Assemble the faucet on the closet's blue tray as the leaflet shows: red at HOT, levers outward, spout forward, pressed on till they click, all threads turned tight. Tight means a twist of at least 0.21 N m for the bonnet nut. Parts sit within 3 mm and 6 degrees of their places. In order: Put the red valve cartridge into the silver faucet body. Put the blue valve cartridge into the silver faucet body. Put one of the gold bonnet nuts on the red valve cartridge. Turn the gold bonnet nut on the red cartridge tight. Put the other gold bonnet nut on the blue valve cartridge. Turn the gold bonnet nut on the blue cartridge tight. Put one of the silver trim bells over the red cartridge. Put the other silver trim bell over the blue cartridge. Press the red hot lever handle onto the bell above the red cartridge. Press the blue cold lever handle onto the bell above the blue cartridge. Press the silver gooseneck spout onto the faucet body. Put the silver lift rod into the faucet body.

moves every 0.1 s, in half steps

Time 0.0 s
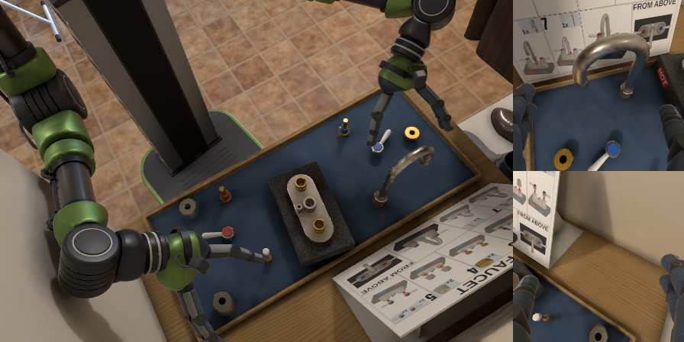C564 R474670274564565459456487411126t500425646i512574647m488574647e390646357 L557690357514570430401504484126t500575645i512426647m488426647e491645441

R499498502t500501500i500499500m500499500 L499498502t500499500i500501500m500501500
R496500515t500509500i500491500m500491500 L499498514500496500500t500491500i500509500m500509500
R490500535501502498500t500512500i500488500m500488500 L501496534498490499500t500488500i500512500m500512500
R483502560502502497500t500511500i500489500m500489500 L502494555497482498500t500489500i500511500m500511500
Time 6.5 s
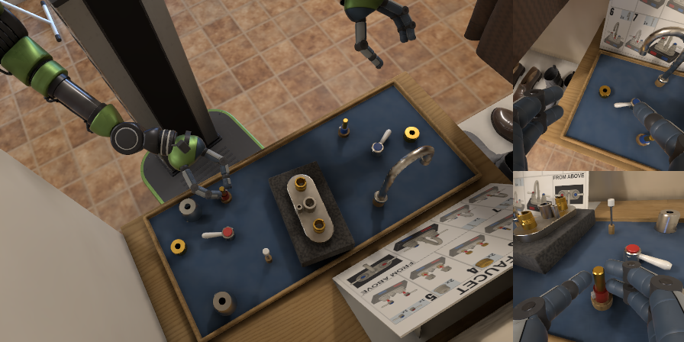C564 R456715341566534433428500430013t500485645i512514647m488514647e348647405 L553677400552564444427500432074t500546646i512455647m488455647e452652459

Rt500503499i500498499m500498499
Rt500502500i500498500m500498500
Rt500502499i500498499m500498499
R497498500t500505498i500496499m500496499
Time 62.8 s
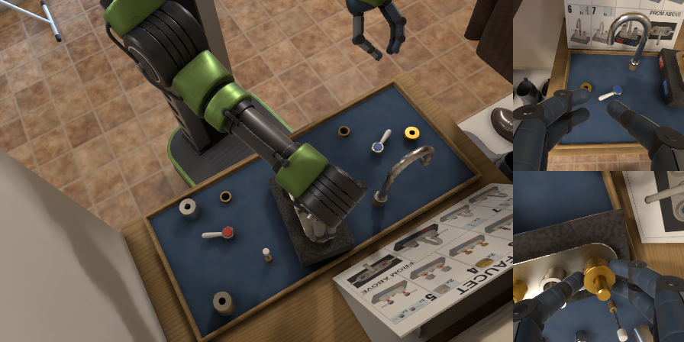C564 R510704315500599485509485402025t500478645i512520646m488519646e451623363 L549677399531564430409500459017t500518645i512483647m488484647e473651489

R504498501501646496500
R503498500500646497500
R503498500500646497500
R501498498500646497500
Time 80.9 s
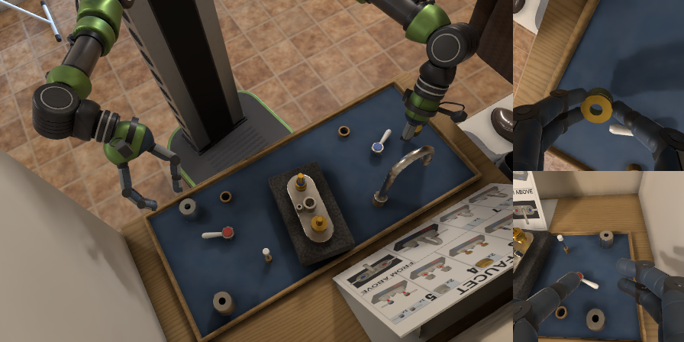C564 R436677323543564437417500444039t500472645i512527646m488527647e403649435 L568715373508599511443514419025t500521645i512480646m488479647e518640445

hold
Lm500508498
L485490493
L459476481
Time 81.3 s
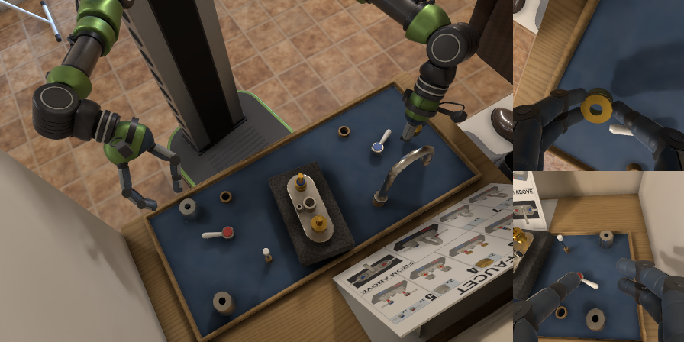C564 R436677323543564437417500444039t500472645i512527646m488527647e403649435 L568714373508599511443514419024t500521645i512480646m488479646e517640445

L426458465500498500500
L397442450
L377432439500496500500
L370426433500496500500
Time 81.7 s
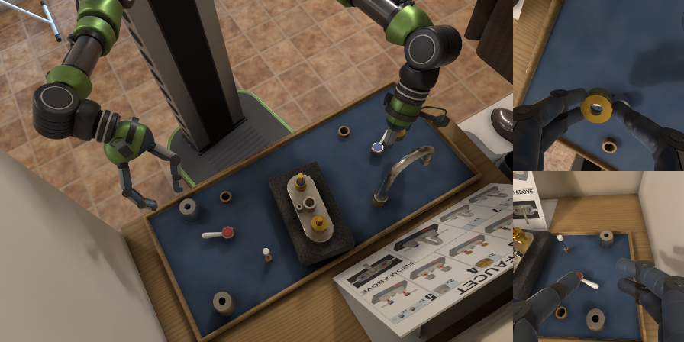C564 R436677323543565437417500444039t500472645i512527646m488527647e403649435 L557708367508599511443514419024t500521645i512480646m488479646e511642445

L367426433500496500500
L367426433500496500500
L365430432500494500500
L364434431
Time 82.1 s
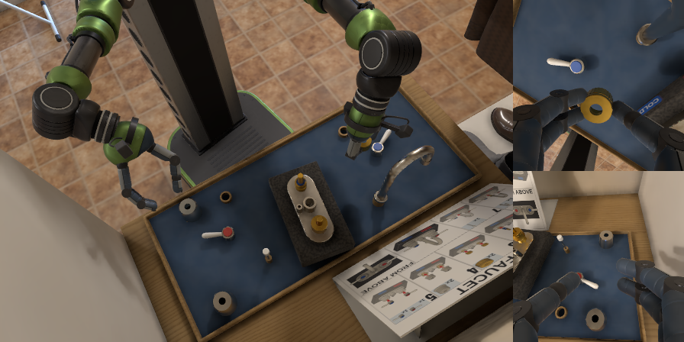C564 R436677323543565437417500444039t500472645i512527646m488527647e403649435 L535696356509599512445515418024t500521645i512480646m488479646e503642442

L362442430500494500500
L359454430500494500500
L370478436499494502500
L393502449
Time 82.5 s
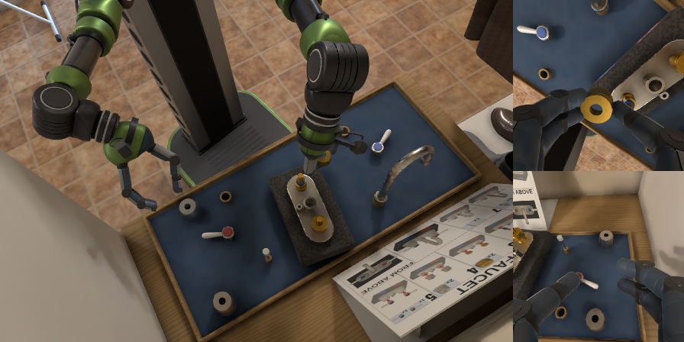C564 R436677323543565437417500444039t500472645i512527646m488527647e403649435 L510687343508599512449515416024t500521645i512480646m488479646e496640435

L428516466499496502500
L460514483
L484508495
hold
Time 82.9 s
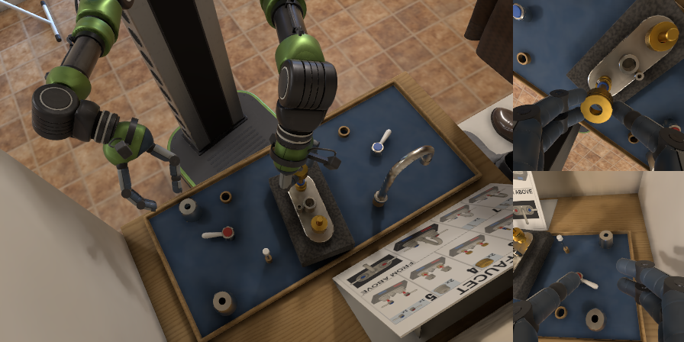C564 R436677323543565437417500444039t500472645i512527646m488527647e403649435 L501690338508599512450515415024t500521645i512480646m488479646e493638432

hold
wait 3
L502498504
hold
hold
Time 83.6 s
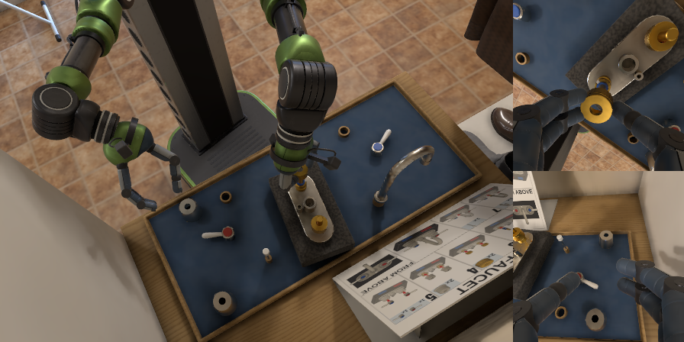C564 R436677323543564437417500444039t500472645i512527646m488527647e403649435 L501690338508599512450514415024t500521645i512480646m488479646e493638432

hold
hold
L500506503
L500516503
L500528503
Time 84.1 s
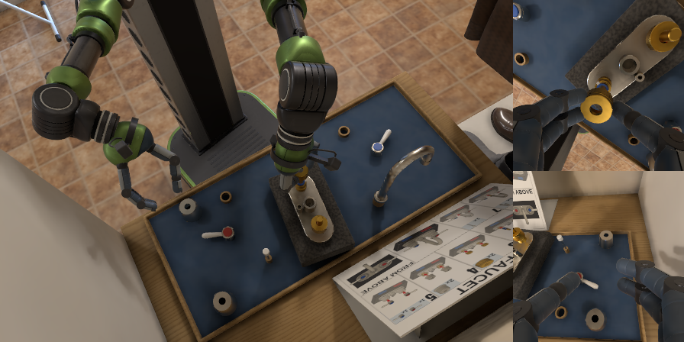C564 R436677323543564437417500444039t500472645i512527646m488527647e403649435 L501691338508599512450514415024t500521645i512480646m488479646e493638432

L500536503
L500536503
L499530504
L499518504
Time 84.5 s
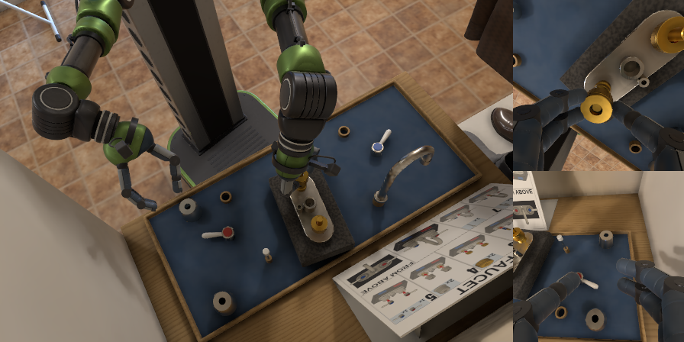C564 R436677323543565437417500444039t500472645i512527646m488527647e403649435 L501697338507599512450514415024t500521645i512480646m488479646e493638432

hold
hold
hold
hold
L500508503
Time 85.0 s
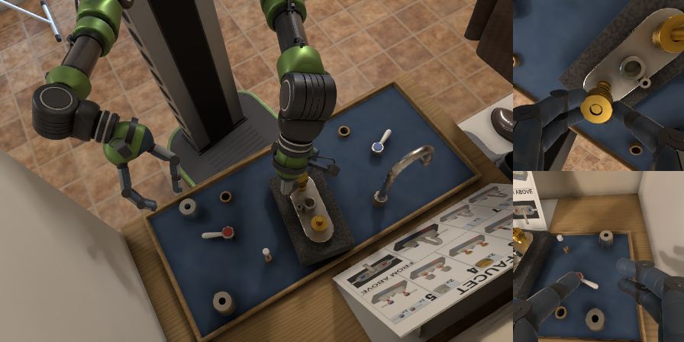C564 R436677323543564437417500444039t500472645i512527646m488527647e403649435 L501698338508599512450514415024t500521645i512480646m488479646e493639432

L500516503
L500522503
L500522503
L500520503
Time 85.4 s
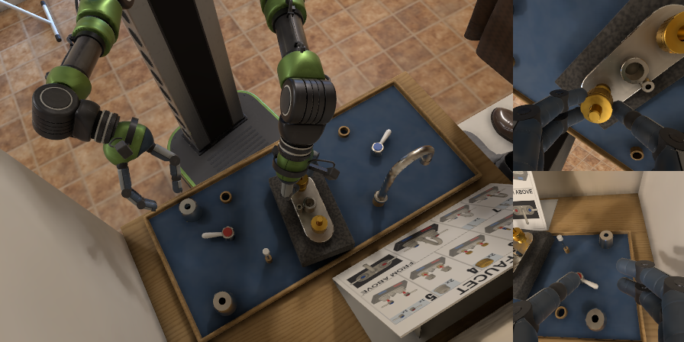C564 R436677323543565437417500444039t500472645i512527646m488527647e403649435 L501702338507599512450514415024t500521645i512480646m488479647e493639432

L500516503500506500500
L500510503500536500500
L499504504501572498500
L498502506500606500500
